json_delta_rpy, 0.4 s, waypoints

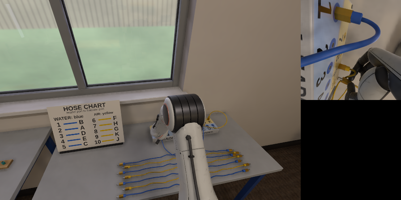R 749 -190 84, 25 -88 -41, 97 25 5, 0, tips 21 52 156, 26 78 159, 9 64 88, -14 62 79, -31 60 72. Base. Camera 30 140 774, 82 -15 -56, -18 -98 0

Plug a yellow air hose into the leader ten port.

{"arm": {"position": {"x": 0.1, "y": 0.4, "z": 37.5}, "rotation": {"roll": -0.1, "pitch": -0.1, "yaw": 0.0}, "thumb": {"thumb_x": 6.1, "thumb_y": 24.6, "thumb_z": -13.6}, "index": {"index_x": 4.4, "index_y": -23.7, "index_z": -16.7}, "middle": {"middle_x": 0.0, "middle_y": 0.0, "middle_z": -1.4}, "ring": {"ring_x": -0.2, "ring_y": 0.2, "ring_z": -0.2}, "little": {"little_x": 0.4, "little_y": 0.3, "little_z": 0.0}}, "base": {"forward": -0.3, "left": 0.8, "turn_left": 0.0}}
